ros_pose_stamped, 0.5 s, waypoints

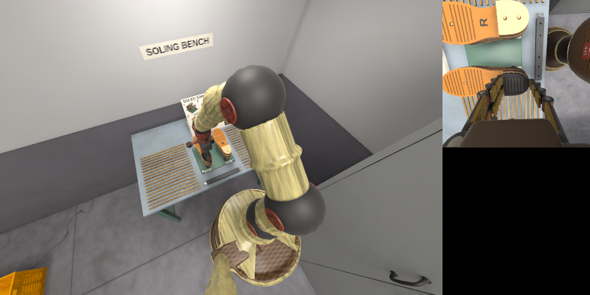R 464 63 177, 0 0 -100, -100 1 0, 58. Base. Camera 40 164 956, 48 -22 -85, -41 -91 0
pose: {position: {x: 0.4635, y: 0.0632, z: 0.1768}, orientation: {x: 0.704, y: -0.710, z: 0.001, w: 0.003}}
gripper: {position: 0.0583}
base: {forward: 0.0000, left: 0.0000, turn_left: 0.000}

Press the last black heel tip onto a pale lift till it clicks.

pose: {position: {x: 0.4639, y: 0.0628, z: 0.1801}, orientation: {x: 0.704, y: -0.710, z: 0.000, w: 0.003}}
gripper: {position: 0.0715}
base: {forward: -0.0002, left: 0.0000, turn_left: 0.000}
